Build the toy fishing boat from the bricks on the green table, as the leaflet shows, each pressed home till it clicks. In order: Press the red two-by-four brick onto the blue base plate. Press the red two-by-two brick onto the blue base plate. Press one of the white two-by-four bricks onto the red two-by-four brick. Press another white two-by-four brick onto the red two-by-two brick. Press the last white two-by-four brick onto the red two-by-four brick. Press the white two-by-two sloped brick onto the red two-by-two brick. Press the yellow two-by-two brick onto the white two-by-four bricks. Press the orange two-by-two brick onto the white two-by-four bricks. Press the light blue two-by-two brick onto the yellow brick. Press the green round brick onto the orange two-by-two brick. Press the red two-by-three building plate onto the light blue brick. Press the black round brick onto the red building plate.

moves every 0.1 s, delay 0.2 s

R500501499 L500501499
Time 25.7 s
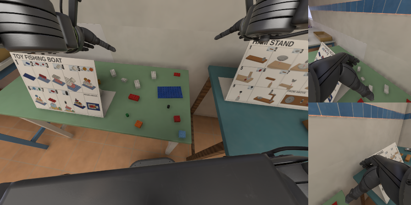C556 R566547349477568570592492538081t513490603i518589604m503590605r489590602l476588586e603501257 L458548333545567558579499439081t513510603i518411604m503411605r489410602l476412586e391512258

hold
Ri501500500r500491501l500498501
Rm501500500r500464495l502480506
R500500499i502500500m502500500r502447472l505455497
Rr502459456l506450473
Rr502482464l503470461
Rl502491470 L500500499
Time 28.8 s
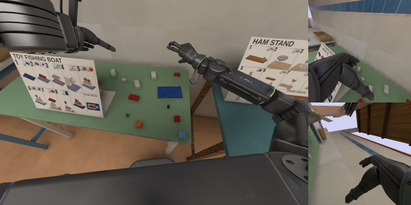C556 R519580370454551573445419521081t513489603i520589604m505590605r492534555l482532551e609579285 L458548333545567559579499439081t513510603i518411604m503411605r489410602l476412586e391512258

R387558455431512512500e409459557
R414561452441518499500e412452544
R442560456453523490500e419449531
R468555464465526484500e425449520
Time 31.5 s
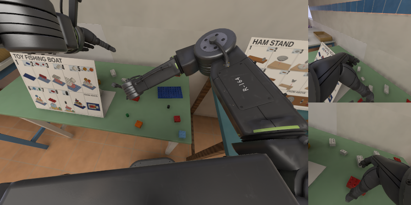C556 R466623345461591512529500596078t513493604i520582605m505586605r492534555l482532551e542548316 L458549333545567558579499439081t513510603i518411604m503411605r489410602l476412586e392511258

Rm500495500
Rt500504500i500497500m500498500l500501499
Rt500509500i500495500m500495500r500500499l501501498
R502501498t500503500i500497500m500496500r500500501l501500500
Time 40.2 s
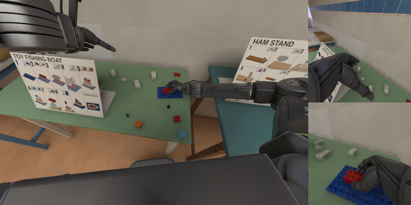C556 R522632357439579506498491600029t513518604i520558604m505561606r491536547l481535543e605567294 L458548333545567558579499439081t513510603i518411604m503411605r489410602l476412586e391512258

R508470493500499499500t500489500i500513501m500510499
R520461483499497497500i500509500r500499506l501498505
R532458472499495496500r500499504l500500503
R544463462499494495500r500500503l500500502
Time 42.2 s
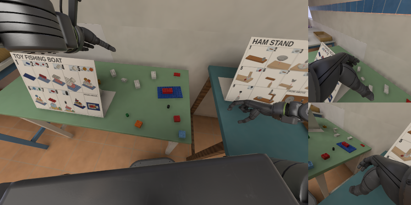C556 R592608299461592491473498596052t513507604i520571605m505572605r491533556l482533550e621569209 L458548333545567558579499439081t513510603i518411604m503411605r489410602l476412586e391512259

hold
hold
hold
hold
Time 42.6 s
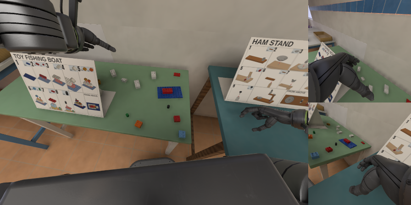C556 R600608292464593489469499595052t513507604i520571605m505572605r491533556l482533550e617570202 L458549333545567558579499439081t513510603i518411604m503411605r489410602l476412586e391512259

hold
hold
B502505498
B504513495
B508522492
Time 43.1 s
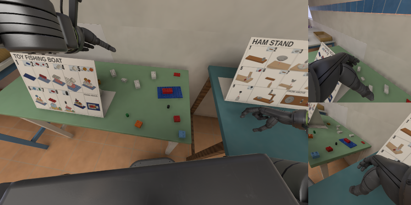C556 R600608292464593489469500595052t513507604i520571605m505572605r491533556l482533550e617570202 L458548333545567558579499439081t513510603i518411604m503411605r489410602l476412586e391512259

B511531489
B514539486
B517547482
B520553480
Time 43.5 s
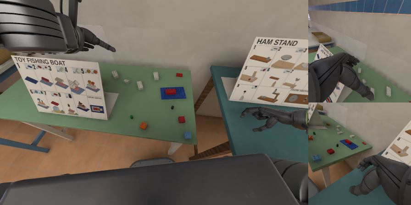C556 R600608292464593489469500595052t513507604i520571605m505572605r491533556l482533550e619570202 L458548333545567559579500439081t513510603i518411604m503411605r489410602l476412586e392512258

B521558478
B522561477
B524564476
B525565476
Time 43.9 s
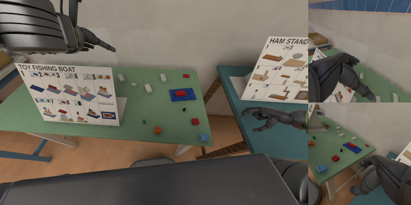C556 R601608292464593489469500595052t513507604i520571605m505572605r491533556l482533550e621570202 L458549333545567558579499439081t513510603i518411604m503411605r489410602l476412586e394512257

B524565476
B523564476
B523562477
B522558478
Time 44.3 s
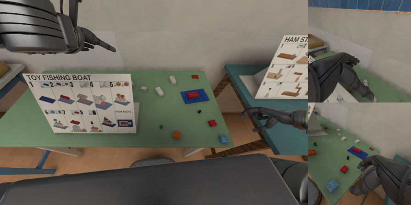C556 R601608292464593489469500595052t513507604i520571605m505572605r491533556l482533550e617570202 L458549333545567558579499439081t513510603i518411604m503411605r489410602l476412586e391512259

B519553480
B516546482
B514539485
B512531489
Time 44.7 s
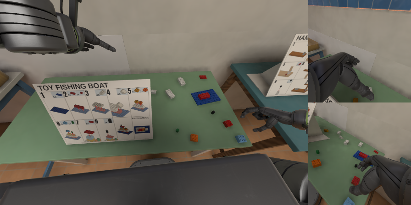C556 R600608292464593489469500595052t513507604i520571605m505572605r491533556l482533550e620570202 L458549333545567558579499439081t513510603i518411604m503411605r489410602l476412586e393512257

B508523492
B505514495
R502501499500500500500
hold
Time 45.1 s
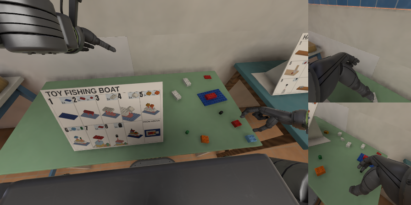C556 R601608292464593489469500595052t513507604i520571605m505572605r491533556l482533550e619570201 L458549333545567558579499439081t513510603i518411604m503411605r489410602l476412586e392512258

hold
hold
hold
hold
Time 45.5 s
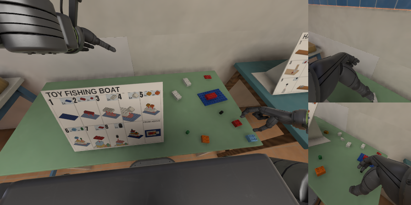C556 R600608292464593489469500595052t513507604i520571605m505572605r491533556l482533550e617570202 L458548333545567558579500439081t513510603i518411604m503411605r489410602l476412586e391512259

hold
R510507509
R520514520
R530525530
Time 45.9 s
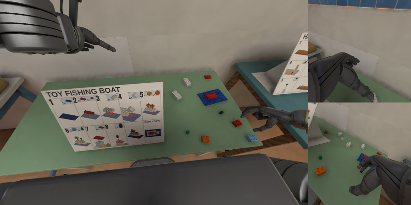C556 R601608292464593489469500595052t513507604i520571605m505572605r491533556l482533550e618570202 L458548333545567559579499439081t513510603i518411604m503411605r489410602l476412586e391512259

R534533535500499499500
R530537529
R522535521
R513525511
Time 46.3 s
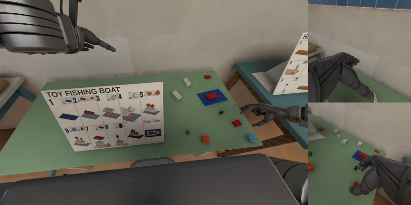C556 R609615301464592488469500595052t513507604i520571605m505572605r491533556l482533550e621570210 L458549333545567558579499439081t513510603i518411604m503411605r489410602l476412586e391512259

R506514505
hold
hold
hold
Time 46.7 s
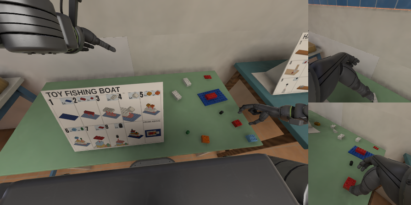C556 R614623305465593488468500595052t513507604i520571605m505572605r491533556l482533550e624570217 L458549333545567558579499439081t513510603i518411604m503411605r489410602l476412586e391512259

hold
R496507497t500505500i500496500m500495500
R494513496500501500500t500508500i499496500m500497500r500500499l501500499e498505497
R493523495t500502500i500497500r500501500l501500500e498506498
R494529496t500504500i500497500m500498500e498508500
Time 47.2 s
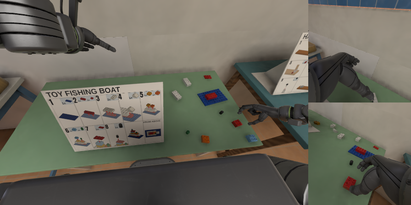C556 R613624305465593488468500595048t513509604i520569605m505570605r491533556l482533550e624570217 L458549333545567558579499439081t513510603i518411604m503411605r489410602l476412586e391512259

R496527497t500499500i500500501
R498520498
R499512499t500499500i500501500
hold
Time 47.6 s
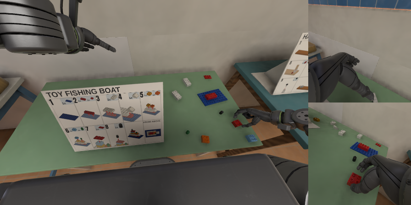C556 R612633303465593488469500595043t513512604i520567606m505567605r491534556l482533550e623573217 L458549333545567558579499439081t513510603i518411604m503411605r489410602l476412586e391512259

hold
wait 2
R500502499t500505500i500495500m500495500
R500503499
Rt500505500i500495500m500495500
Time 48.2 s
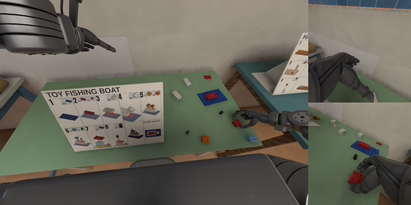C556 R612634304465593488469500595043t513512604i520567605m505567605r491534556l482533550e623573218 L458549333545567558579499439081t513510603i518411604m503411605r489410602l476412586e391512259

Rt500504500i500495500m501495500
Rt500504500i500495500m501495500
Rt500504500i500495500m500495500
Rt500501500i500499500m500499500
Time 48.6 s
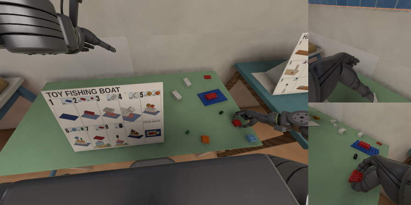C556 R612634303465593489469500595030t513517604i520560605m505560605r491534556l482533550e623573218 L458549333545567558579499439081t513510603i518411604m503411605r489410602l476412586e391512259

Rt501512497i499495499m499495498r500500499l500500499
Rt502524493i499490497m499490496r500500497l500500498
R499499500t503531488i498485495m499486494
R498490505t502529489r500500498l501500498
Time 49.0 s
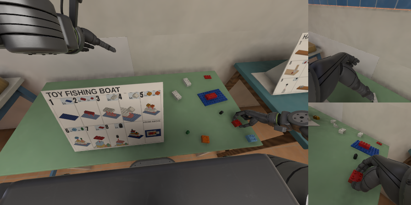C556 R612634303465593488469500595027t513519604i520559605m505559605r492534555l482533549e623573218 L458549333545567558579499439081t513510603i518411604m503411605r489410602l476412586e391512259

R497479513t502530489i498484495m500485494r500500498l501500498
R494474529r500500498
R491476544r500500498l500500498
R488482555500501500500
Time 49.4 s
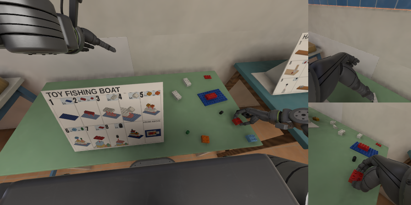C556 R611631306465593488469500595026t513520604i519558605m505558605r492534552l483533547e624572218 L458549333545567559579499439081t513510603i518411604m503411605r489410602l476412586e391512259

R487488561r500500498l500500498
R487493563e508471566
R487496564e503470570
R486500564501501499500r500501498l500501499
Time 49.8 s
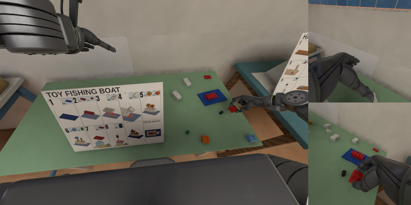C556 R607625325465593488470501595026t512520604i520558605m505558605r492534550l482533545e628565237 L458549333545567559579499439081t513510603i518411604m503411605r489410602l476412586e391512259

R486503563
R487504555e488489559 Le501500500
R490504544501501500500
R493504528
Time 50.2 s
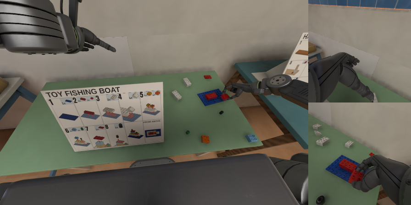C556 R603624344465593488470501595026t512520604i520558605m505558605r492535548l482534544e626557259 L458549333545567559579499439081t513510603i518411604m503411605r489410602l476412586e391512258

hold
hold
hold
R500500499
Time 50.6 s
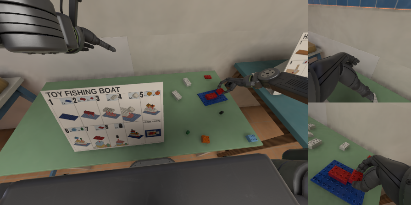C556 R602625351464593489470500596026t512520604i520558605m505558605r492535548l482534544e624557266 L458549333545567558579499439081t513510603i518411604m503411605r489410602l476412586e391512258

R500500499
R500502499
R500510498499501500500
R500519498
R499520498
R498515498
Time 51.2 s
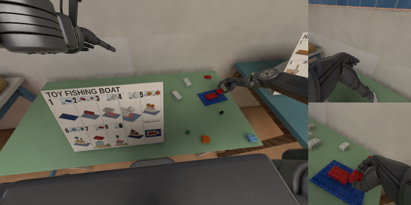C556 R602626352464593489471500596026t512520604i520558605m505558605r492535548l482534544e624557267 L458548333545567558579499439081t513510603i518411604m503411605r489410602l476412586e391512258

R498508498
R498504498
R499503499
R500503499
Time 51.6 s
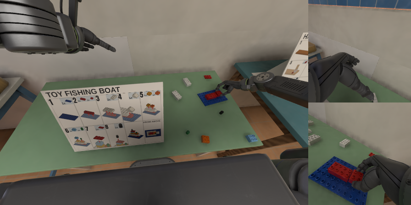C556 R601631351464593489471501596026t512520604i520558605m505558605r492535548l482534544e623558268 L458549333545567558579499439081t513510603i518411604m503411605r489410602l476412586e391512258

R500503501
hold
hold
R500501498
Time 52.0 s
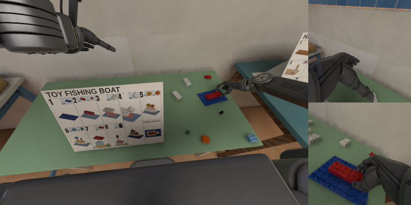C556 R601632351464593489471501596026t512520604i520558605m505558605r492535548l482534544e623559268 L458549333545567558579499439081t513510603i518411604m503411605r489410602l476412586e391512258

R500501496
hold
R500501498
R499502500
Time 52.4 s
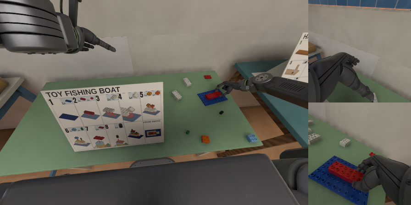C556 R601632351464593489471501596026t512520604i520558605m505558605r492535548l482534544e623559268 L458549333545567558579499439081t513510603i518411604m503411605r489410602l476412586e391512258

hold
R499504500
R499507500
R499510499
R499511499t504530488r500501499l500501499
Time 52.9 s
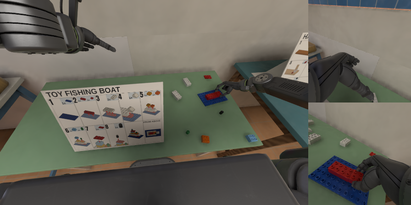C556 R601632351464593489471501596026t512520604i520558605m505558605r492535548l482534544e623559269 L458548333545567558579499439081t513510603i518411604m503411605r489410602l476412586e391512259

R499511499
hold
R498509499
R497509499499500500500
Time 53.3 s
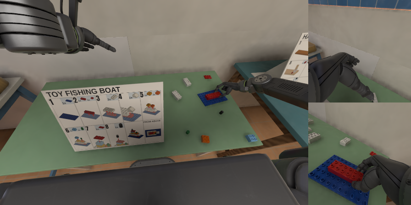C556 R601633351464593489471500596026t513519604i520558605m506558604r492536547l482535543e623559270 L458548333545567559579499439081t513510603i518411604m503411605r489410602l476412586e391512259

R497508499
R498506499
R499503499
hold
R499503499
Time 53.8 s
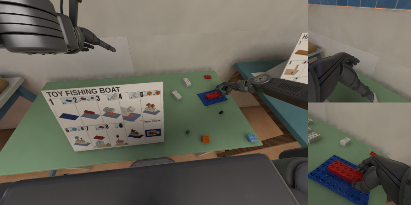C556 R601633351464593489471501596026t513519604i520557605m505557604r492536547l482535543e623559270 L458549333545567559579499439081t513510603i518411604m503411605r489410602l476412586e391512259

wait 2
R500501499t502524493i499489497m499489497
R500498499t501508498i500496499m500496499
Rt500499500i500501500m501500500
R500498499t500499500m500501500
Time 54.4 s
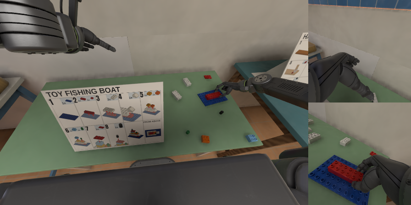C556 R601633351464593488471501596026t513519604i520557605m505558604r492536547l482535543e623559269 L458548333545567559579499439081t513510603i518411604m503411605r489410602l476412586e391512259

R500497499t500499500i500502500m500502500
R500495499t500499500i500502500m500502500
R498486500500499500500t500495500i500506500m500505500r500500501l500500501
R494475501501496499500t500490500i500511500m500511500r500498503l501498502
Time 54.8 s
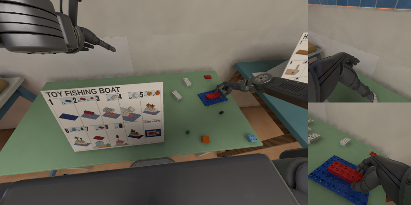C556 R601632351464593488471501596031t513516604i520560605m506560605r492536547l482535543e623559268 L458548333545567558579499439081t513510603i518411604m503411605r489410602l476412586e391512258

R485471502502490496500r500499505l500498504
R475472504502484494500t500495500r500499503l500499503
R467477505503480493500r500500502
R462481506504477492500r500500502l500500501
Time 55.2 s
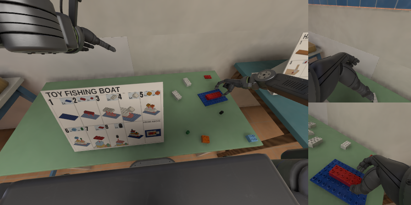C556 R600626351466593488468501595049t513508604i520569605m506569605r492534550l482533545e624558267 L458548333545567558579499439081t513510603i518411604m503411605r489410602l476412586e391512258

R460484506505476492500l500500501
R459487505505476493500r500500502l500500501
R458489506505477493500l501500501
R457491506506477494500r500500502l501500503
